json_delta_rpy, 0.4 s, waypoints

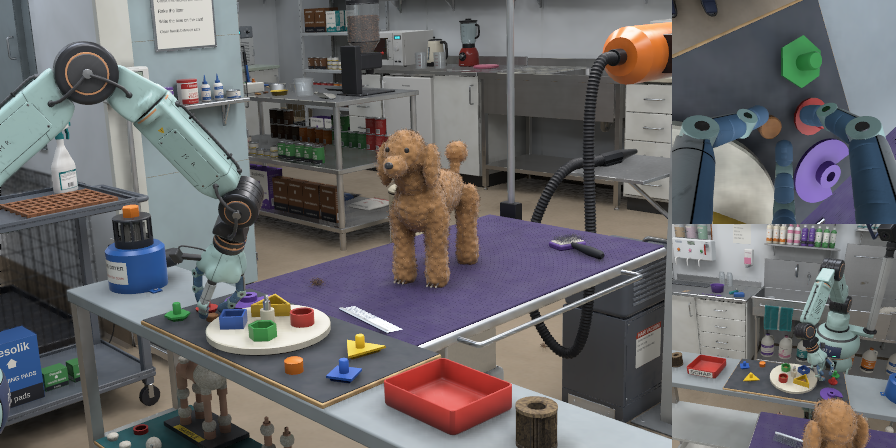R 465 64 40, -18 45 -87, 63 74 24, 34, tips 0 -25 146, 22 13 146, -22 13 146. Base. Camera 40 -1560 597, 39 89 -24, 91 -41 -5

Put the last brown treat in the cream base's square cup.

{"arm": {"position": {"x": -0.8, "y": 1.0, "z": -10.4}, "rotation": {"roll": 0.0, "pitch": 0.1, "yaw": 0.3}, "thumb": {"thumb_x": 0.0, "thumb_y": -0.2, "thumb_z": 0.1}, "index": {"index_x": 0.1, "index_y": -0.4, "index_z": 0.2}, "middle": {"middle_x": -0.2, "middle_y": 0.5, "middle_z": 0.2}}, "base": {"forward": -0.1, "left": 0.1, "turn_left": 0.0}}
